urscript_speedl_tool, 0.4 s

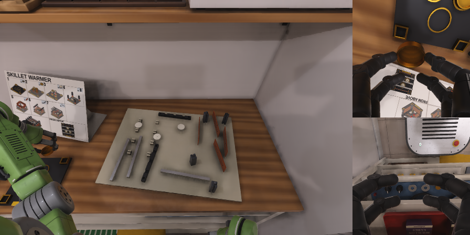R 191 823 64, 0 100 0, -100 0 0, 34, tips 19 -25 130, 18 25 131, -18 25 131, -18 -25 130. L -532 590 363, -5 97 22, -98 0 -21, 40, tips 18 27 147, 18 -29 147, -18 -18 145, -18 17 145. Base. Head 0 49. Camera 1591, 0 75 66, 100 0 0

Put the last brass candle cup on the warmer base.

speedl(in_tool([0.001, 0.001, 0.000, 0.00, 0.00, 0.00]), a=5) # right
rq_move(187) # right
set_thumb([0.000, 0.000, 0.000]) # right
set_index([0.000, 0.000, 0.000]) # right
set_middle([0.000, 0.000, 0.000]) # right
set_ring([0.000, 0.000, 0.000]) # right
speedl(in_tool([0.100, 0.134, 0.134, -0.02, 0.03, -0.12]), a=5) # left
rq_move(206) # left
set_thumb([0.000, 0.000, 0.000]) # left
set_index([0.000, 0.000, 0.000]) # left
set_middle([0.000, 0.000, 0.000]) # left
set_ring([0.000, 0.000, 0.000]) # left
set_base([0.000, 0.000, 0.000])
set_head([0.00, 0.00])
